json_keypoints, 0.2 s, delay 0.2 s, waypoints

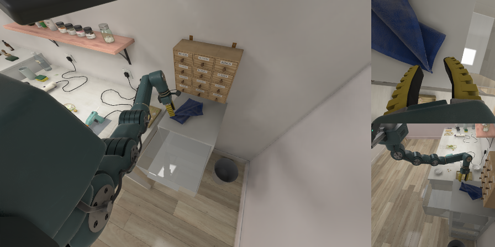R -115 522 949, 31 -6 -95, 43 -88 19, 46. Base. Head 113 54. Camera 171 67 1565, -23 53 -81, 92 40 0
{"arm": {"points": [-152.2, 528.8, 1062.7, -128.9, 550.9, 942.5, -100.8, 492.9, 955.3]}, "base": [0.0, 0.0, 0.000], "head": [1.977, 0.950]}

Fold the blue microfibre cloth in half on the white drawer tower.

{"arm": {"points": [-114.6, 527.4, 1070.8, -101.4, 553.1, 949.9, -96.1, 488.5, 954.2]}, "base": [-0.3, -0.5, 0.000], "head": [1.976, 0.950]}
